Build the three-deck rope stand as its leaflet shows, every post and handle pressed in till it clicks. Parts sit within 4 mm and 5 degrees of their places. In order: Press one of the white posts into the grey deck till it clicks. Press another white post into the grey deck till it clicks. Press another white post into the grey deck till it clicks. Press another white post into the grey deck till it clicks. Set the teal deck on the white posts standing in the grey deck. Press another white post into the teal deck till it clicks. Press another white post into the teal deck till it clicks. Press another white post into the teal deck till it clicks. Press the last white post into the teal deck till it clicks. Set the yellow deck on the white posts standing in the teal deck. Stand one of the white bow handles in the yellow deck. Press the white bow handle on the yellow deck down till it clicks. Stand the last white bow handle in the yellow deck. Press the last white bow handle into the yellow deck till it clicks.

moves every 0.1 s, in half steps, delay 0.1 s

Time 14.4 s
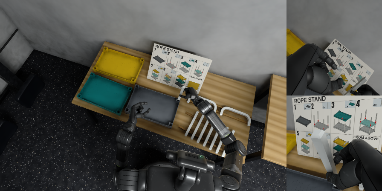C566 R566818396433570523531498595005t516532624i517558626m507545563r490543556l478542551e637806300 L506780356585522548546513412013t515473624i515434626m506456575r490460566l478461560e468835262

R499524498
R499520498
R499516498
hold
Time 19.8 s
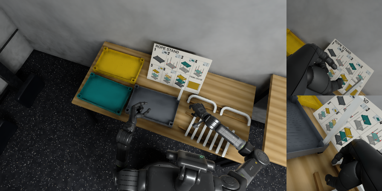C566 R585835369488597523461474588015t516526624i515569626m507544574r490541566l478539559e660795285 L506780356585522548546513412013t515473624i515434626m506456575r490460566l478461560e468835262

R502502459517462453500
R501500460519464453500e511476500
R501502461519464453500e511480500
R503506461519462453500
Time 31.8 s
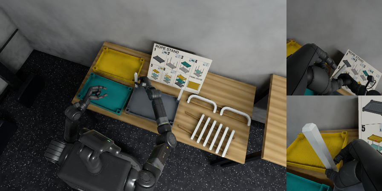C566 R488827422424561524530500595002t521537623i515561626m507545563r490543556l478542551e536802311 L442780379594522525522513403013t515473624i515434626m506456575r490460566l478461560e381835299

Rt500500499i501502500
R500498500t499500499i500503500
R503496497t500500499i500503500
R516496492t497494501i499506500m500499504r500498503l501499503
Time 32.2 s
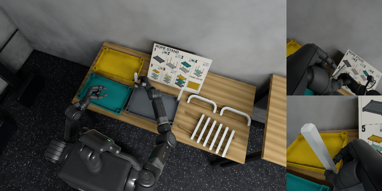C566 R488827422424561524531500595007t522533623i516564626m507545563r490543556l478542551e535802311 L442780380594522525522513403013t515473624i515434626m506456575r490460566l478461560e381835299

R532496489t494492501i499504499m500498507r500499503l500499503
R553494481t494493501m500498507r500498506l501498506
R566490470501496497500m499500506r500499504
R577486449505482490500m499500505l500500503
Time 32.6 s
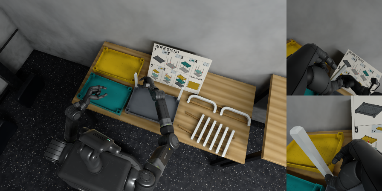C566 R496827420424561524531500595015t516526624i515569625m507543570r490541561l478540556e539803308 L442780380594522525522513403013t515473624i515434626m506456575r490460566l478461560e381835299

R580484431509468482500t499500500m500500502r500500502l500500502e569488456
R578484421512460479500m500500502r500500502
R575484418513458476500r500500502
R573486419517458475500r500500502l501500501
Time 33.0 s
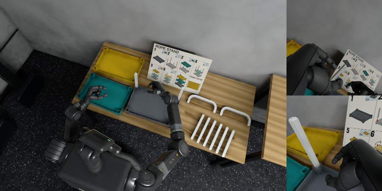C566 R512824406429569513509491599016t515525624i515569625m506543573r490541564l478539558e552801299 L442780380594522525522513403013t515473624i515434626m506456575r490460566l478461560e381835299

R576490420520460474500
R580494421523462470500r500499501
R588496420526464465500
R593500422529466462500
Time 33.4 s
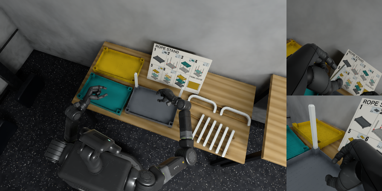C566 R529823389442581506479478595016t515525624i515569625m506543574r490540566l479539559e562800288 L442780380594522525522513403013t515473624i515434626m506456575r490460566l478461560e381835299

R594504424531466461500
R593506427531468461500e537482436
R593508427528470460500
R591508427528470460500
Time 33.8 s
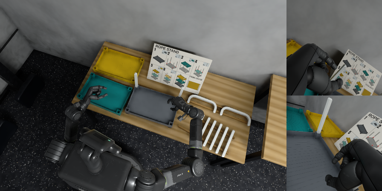C566 R549825374464592514451468581016t515525624i515569625m506543574r490540566l479539559e570797275 L442780380594522525522513403013t515473624i515434626m506456575r490460566l478461560e381835299

R588510431526470461500
R590512436528474458500
R589516441530476458500
R593522446529480451500
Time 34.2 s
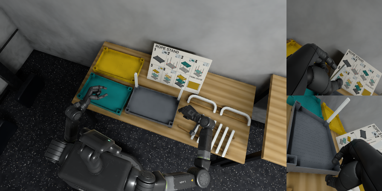C566 R569827361487595529428471563016t515525624i515569625m506543574r490540566l479539559e575794262 L442780379594522525522513403013t515473624i515434626m506456575r490460566l478461560e381835299

R595526451528486448500e513482436
R593534457526490446500e509484442
R583540464522492450500e502492453
R563544475516494460500e498502469
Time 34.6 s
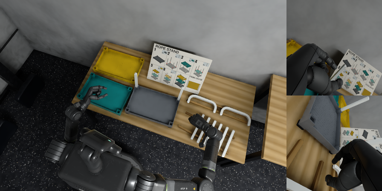C566 R590834352517587546415489552016t515525624i515569625m506543574r490540566l479539559e578791249 L442780379594522525522513403013t515473624i515434626m506456575r490460566l478461560e381835299

R539540484510496475500
R519530493504498488500
R508518497502500493500
hold
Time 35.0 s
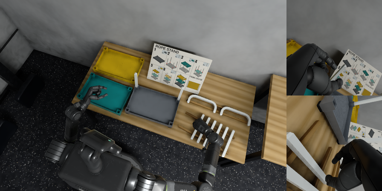C566 R598841349529580552413499549016t515525624i515569625m506543574r490540566l479539559e577792244 L442780379594522525522513403013t515473624i515434626m506456575r490460566l478461560e381836299

R497502499
hold
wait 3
R496496501
hold
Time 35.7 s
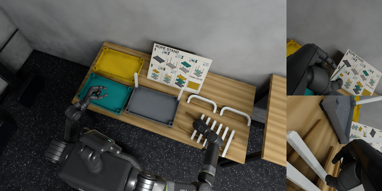C566 R598842349530580552413500549016t515525624i515569625m506543574r490540566l479539559e577792244 L442780379594522525522513403013t515473624i515434626m506456575r490460566l478461560e381835299

hold
hold
R499510498
R499526498
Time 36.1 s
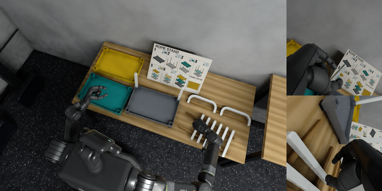C566 R598842349530580552413500549016t515525624i515569625m506543574r490540566l479539559e577792244 L442780379594522525522513403013t515473624i515434626m506456575r490460566l478461560e381835299

R499542498
R498548501t500502500i500498500
R497540499t500504500i500496500
R497524499
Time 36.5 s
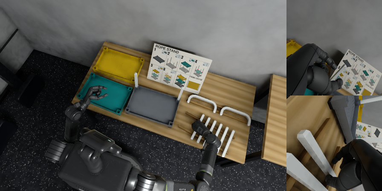C566 R598851349530580552413500549014t515526624i515568625m506543574r490540566l479539559e575797246 L442780379594522525522513403013t515473624i515434626m506456575r490460566l478461560e381835299

R500508500t500503500i500496500
Rt500503500i500496500
Rt500503500i500496500
Rt500503500i500496500
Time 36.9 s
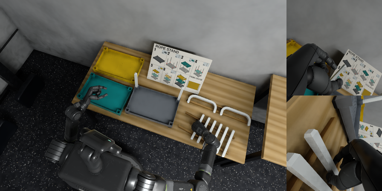C566 R598853349530580552413500549008t515530624i515564625m506543574r490540566l479539559e574798247 L442780379594522525522513403013t515473624i515434626m506456575r490460566l478461560e381835299

Rt500503500i501496500
R497494499t500503500i501495500
R497480499t500501499i500498499
R497464499t500505498i500494498m500500498r500501499l500500499
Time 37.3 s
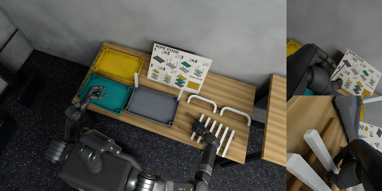C566 R598853349530580552413500549005t515532624i516560626m506543574r490540566l479539559e574798247 L442780379594522525522513403013t515473624i515434626m506456575r490460566l478461560e381835299

R498446501499502503500t501510497i501491497m500500497r500500497l500500497
R492438503498504507500t501511497i502491497m500500497
R475442509494512519500i502491497m500500497r500500497l501500497
R459452515488520532500m500500497r500500497
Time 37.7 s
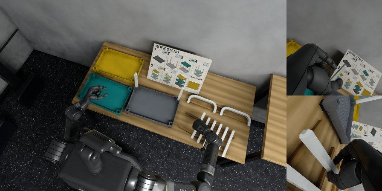C566 R597843349528581551414498551003t515533624i516559625m506543571r490540563l479539557e576794245 L442780379594522525522513403013t515473624i515434626m506456575r490460566l478461560e381835299

R448460521482526540500m500500497r500500497l501501498e510482516
R448466521481528543500m500500497r500500497l500500498
R450470520481530543500
R451474517482532545500m500500497r500501497l500500498
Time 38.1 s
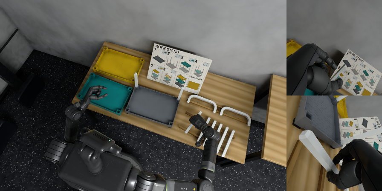C566 R586836353512592537428482567003t515533624i517559625m506544567r491540559l479540554e578791247 L442780379594522525522513403013t515473624i515434626m506456575r490460566l478461560e381835299

R454474514480536545500
R457476511480536545500m500500497r499501498
R463478509479538548500m500501498r499501499l500501499
R466480506479540550500
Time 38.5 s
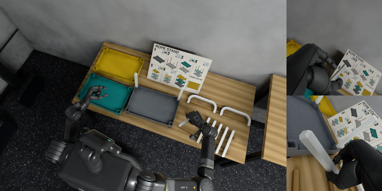C566 R577831355489597523454474585003t515533624i517559625m506544564r490541557l479540552e578790250 L442780379594522525522513403013t515473624i515434626m506456575r490460566l478461560e381835299

R465476504479540550500
R463474498481538547500m500501499r500502499l500501499
R461468493481538549500
R458462489483538548500
